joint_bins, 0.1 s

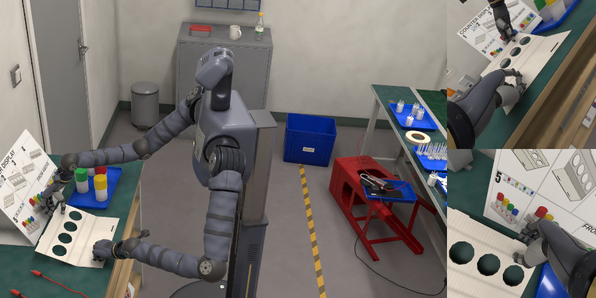R joints 43 8 -31 64 19 -75 45, 659 -102 62, -17 26 -95, 94 -25 -24, 36, tips 15 23 124, 21 74 125, 4 75 125, -12 75 122, -27 76 109. L joints 14 41 -47 100 42 -27 -5, 483 117 -8, 20 -20 -96, -69 67 -28, 0, tips 32 -78 94, 29 -109 121, 5 -40 64, -10 -38 59, -22 -37 54. Torso joints 824. Base. Camera 428 1483 1342, -22 -82 -53, -97 22 7

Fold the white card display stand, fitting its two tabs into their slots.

127 128 128 126 128 130 128 90 128 127 128 128 128 128 128 128 128 128 126 128 128 126 128 128 128 128 128 128 128 128 0 128 128 128 128 128 128 128 128 128 128 128 128 128 128 128 128 128 128 128
